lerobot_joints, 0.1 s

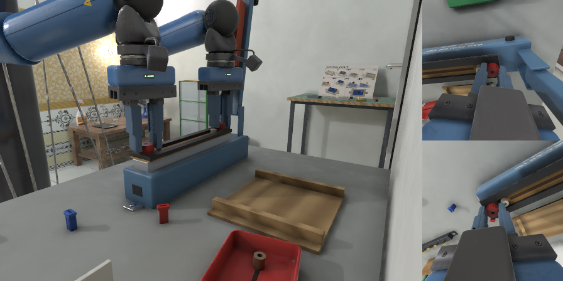R joints -1 -5 111 0 -106 -139, 403 -209 107, 0 0 -100, 64 77 0, 25. L joints -27 17 84 0 -101 167, 490 3 106, 0 0 -100, 64 77 0, 23. Torso joints 759. Base. Camera 601 -612 224, -20 95 -25, 98 21 1
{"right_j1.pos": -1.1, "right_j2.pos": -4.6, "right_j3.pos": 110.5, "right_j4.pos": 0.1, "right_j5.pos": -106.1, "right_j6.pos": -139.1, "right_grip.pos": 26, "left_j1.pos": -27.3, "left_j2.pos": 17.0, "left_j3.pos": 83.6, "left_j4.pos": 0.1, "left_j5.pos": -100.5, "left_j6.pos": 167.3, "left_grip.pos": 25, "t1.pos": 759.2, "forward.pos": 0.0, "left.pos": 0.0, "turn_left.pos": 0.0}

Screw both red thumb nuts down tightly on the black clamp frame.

{"right_j1.pos": -1.0, "right_j2.pos": -4.7, "right_j3.pos": 110.5, "right_j4.pos": 0.1, "right_j5.pos": -106.0, "right_j6.pos": -123.1, "right_grip.pos": 19, "left_j1.pos": -27.4, "left_j2.pos": 16.9, "left_j3.pos": 83.9, "left_j4.pos": 0.2, "left_j5.pos": -100.8, "left_j6.pos": 151.4, "left_grip.pos": 19, "t1.pos": 759.2, "forward.pos": 0.1, "left.pos": -0.1, "turn_left.pos": 0.0}
